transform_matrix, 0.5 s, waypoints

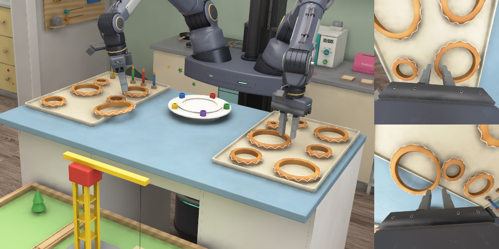R 585 -203 84, -12 16 -98, -81 -58 0, 27. L 558 386 53, 0 0 -100, -18 -98 0, 27. Base. Camera 2039 865 704, -80 -45 -39, -50 86 5
right matrix: 0.571 -0.813 -0.117 0.585 -0.796 -0.583 0.163 -0.203 -0.201 0.000 -0.980 0.084; gripper: 0.027
left matrix: 0.984 -0.178 0.001 0.558 -0.178 -0.984 -0.001 0.386 0.001 0.001 -1.000 0.053; gripper: 0.027
base: 0.000 0.000 0.000

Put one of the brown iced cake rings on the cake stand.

right matrix: 0.059 -0.998 -0.016 0.582 -0.940 -0.061 0.335 -0.208 -0.335 -0.005 -0.942 0.075
